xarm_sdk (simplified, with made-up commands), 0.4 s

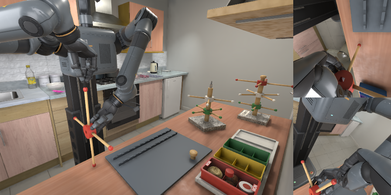R 372 -211 384, 0 0 -100, -41 91 0, 0, tips 18 43 123, 24 55 125, 6 50 124, -13 41 61. L 369 -204 177, 16 -95 -27, 70 -9 71, 46, tips 17 -15 124, 26 -77 125, 6 -77 125, -14 -43 56. Base. Camera 873 -457 474, -62 72 -30, 76 65 0
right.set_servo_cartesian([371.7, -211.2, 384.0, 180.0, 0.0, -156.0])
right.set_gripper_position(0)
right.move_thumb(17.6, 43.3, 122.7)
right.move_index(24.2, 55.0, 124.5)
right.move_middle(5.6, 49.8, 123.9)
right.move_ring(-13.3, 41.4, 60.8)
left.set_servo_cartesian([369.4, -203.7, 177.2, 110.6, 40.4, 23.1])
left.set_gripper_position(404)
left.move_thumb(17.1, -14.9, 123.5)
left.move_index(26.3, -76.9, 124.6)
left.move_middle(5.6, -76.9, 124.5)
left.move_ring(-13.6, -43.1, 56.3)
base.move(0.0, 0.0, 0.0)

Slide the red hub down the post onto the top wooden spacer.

right.set_servo_cartesian([368.5, -213.0, 377.6, 180.0, -0.1, -156.0])
right.move_thumb(17.5, 45.9, 122.0)
right.move_index(24.2, 53.1, 123.9)
right.move_middle(5.6, 49.5, 123.9)
right.move_ring(-13.2, 41.5, 60.8)
left.set_servo_cartesian([369.4, -203.2, 171.2, 110.6, 40.4, 23.1])
left.set_gripper_position(272)
left.move_thumb(22.0, -56.5, 110.0)
left.move_index(26.3, -55.2, 119.7)
left.move_middle(4.6, -55.4, 116.7)
left.move_ring(-13.5, -43.2, 56.2)
